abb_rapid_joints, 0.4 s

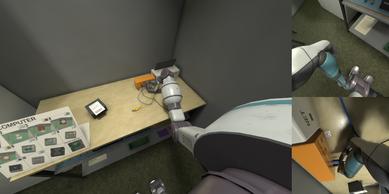R joints 37 14 22 83 44 -97 129, 754 -391 847, 70 67 -25, -33 0 -94, 0, tips 22 45 134, 28 66 136, 9 56 79. L joints -36 14 -1 132 -1 -75 77, 137 238 651, -18 -44 -88, -40 -79 47, 119, tips 21 14 152, 30 -130 154, 6 -130 154. Torso joints 524. Base. Head -31 49. Camera 147 -39 1496, 56 -33 -75, -51 -86 0
T_ROB_R: MoveAbsJ [37.1,13.9,22.5,83.2,44.1,-97.4,128.6], vmax, fine, tool0;
T_ROB_R: g_MoveTo 0.0;
T_ROB_R: Set_thumb [22.1,45.2,134.3];
T_ROB_R: Set_index [27.7,66.0,136.2];
T_ROB_R: Set_middle [8.8,55.7,78.7];
T_ROB_L: MoveAbsJ [-36.0,14.1,-1.5,131.7,-0.6,-74.5,77.0], vmax, fine, tool0;
T_ROB_L: g_MoveTo 119.0;
T_ROB_L: Set_thumb [21.4,13.5,151.9];
T_ROB_L: Set_index [29.9,-129.6,153.6];
T_ROB_L: Set_middle [5.8,-130.1,154.5];
Set_torso [524.3];
Set_base [0.0,0.0,0.0];
Set_head [-30.7,49.0];

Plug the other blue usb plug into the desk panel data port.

T_ROB_R: MoveAbsJ [37.2,13.8,22.7,82.7,44.5,-96.8,127.9], vmax, fine, tool0;
T_ROB_R: g_MoveTo 0.6;
T_ROB_R: Set_thumb [25.7,58.0,127.3];
T_ROB_R: Set_index [29.6,54.0,129.2];
T_ROB_R: Set_middle [8.8,55.3,79.1];
T_ROB_L: MoveAbsJ [-35.8,14.1,-1.5,131.7,-0.6,-74.7,77.0], vmax, fine, tool0;
T_ROB_L: Set_index [29.9,-129.5,153.6];
T_ROB_L: Set_middle [5.8,-130.0,154.5];
Set_base [0.1,0.0,0.0];
